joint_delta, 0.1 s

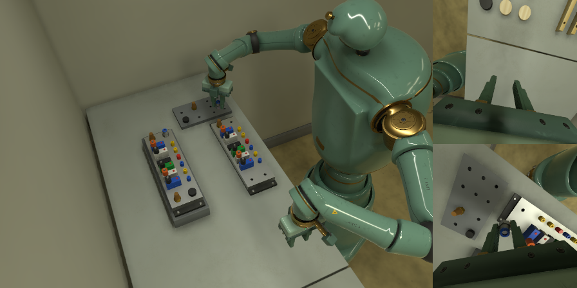R joints 56 53 -43 112 121 -137 -135, 457 -300 914, 1 -1 -100, -79 62 -1, 25. L joints 78 73 -61 116 132 -125 2, 424 367 982, 0 0 -100, 99 11 0, 36. Torso joints 290. Camera 722 759 1920, -15 -64 -75, -96 28 -5

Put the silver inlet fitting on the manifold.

R473504489569506501470476
